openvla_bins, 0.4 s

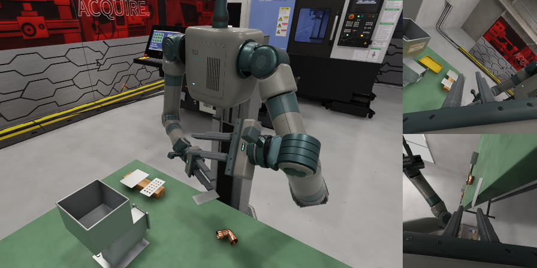R 34 187 872, 48 49 -73, -17 87 47, 35. L -15 27 602, -78 -5 62, 22 -95 20, 32. Camera 593, 1 -88 -48

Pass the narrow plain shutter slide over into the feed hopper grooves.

127 132 130 128 144 117 70 121 134 141 140 143 131 63
